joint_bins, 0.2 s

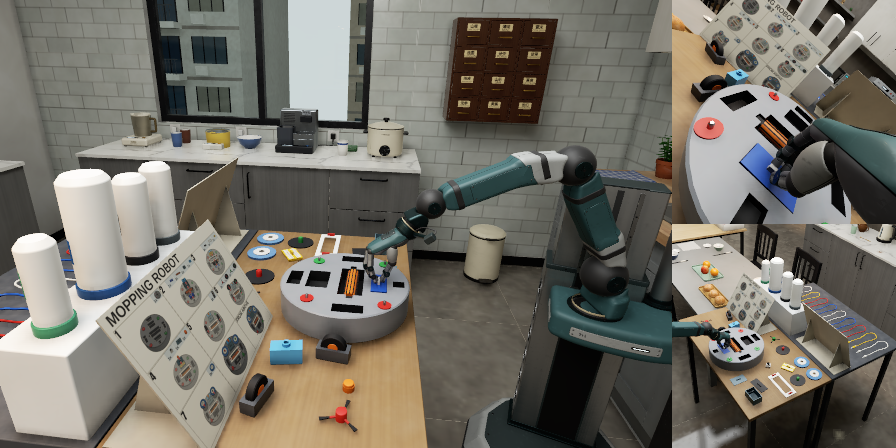R joints 63 21 92 28 5, 356 -546 954, 7 -1 -100, 38 -92 4, 1, tips 15 38 124, 23 55 125, 6 54 125. Torso joints 473. Base. Camera 1296 -241 1495, -84 -39 -37, -43 90 2

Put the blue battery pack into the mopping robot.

128 129 131 124 128 0 128 122 130 129 131 129 128 131 130 128 128 128 128
